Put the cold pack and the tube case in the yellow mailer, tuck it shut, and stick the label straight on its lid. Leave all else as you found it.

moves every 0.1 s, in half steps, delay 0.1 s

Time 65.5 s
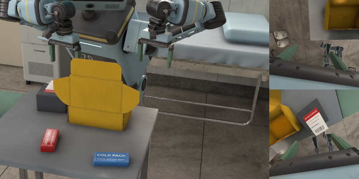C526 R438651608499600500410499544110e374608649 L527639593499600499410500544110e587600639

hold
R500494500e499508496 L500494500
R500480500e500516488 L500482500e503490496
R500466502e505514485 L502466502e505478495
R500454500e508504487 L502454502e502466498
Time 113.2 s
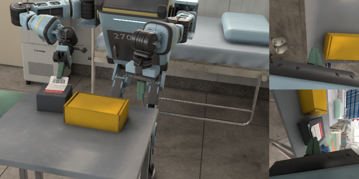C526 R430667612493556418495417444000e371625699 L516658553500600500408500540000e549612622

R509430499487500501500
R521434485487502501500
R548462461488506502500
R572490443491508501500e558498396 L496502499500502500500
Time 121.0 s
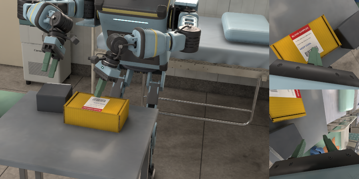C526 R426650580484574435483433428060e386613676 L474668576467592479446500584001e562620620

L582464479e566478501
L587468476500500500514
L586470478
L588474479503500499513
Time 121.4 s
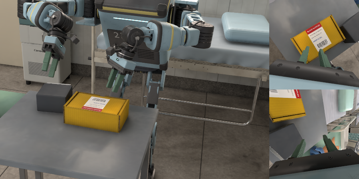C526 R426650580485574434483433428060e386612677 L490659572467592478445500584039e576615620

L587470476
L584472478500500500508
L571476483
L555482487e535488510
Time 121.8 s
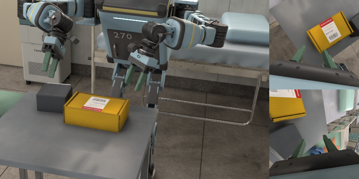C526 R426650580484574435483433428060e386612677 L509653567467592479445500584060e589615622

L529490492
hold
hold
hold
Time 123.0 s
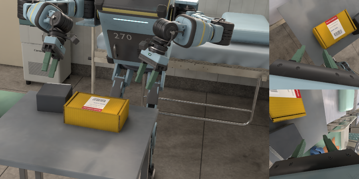C526 R426650580484574435483433428060e386613676 L517650566467592479445500584060e594613624

done
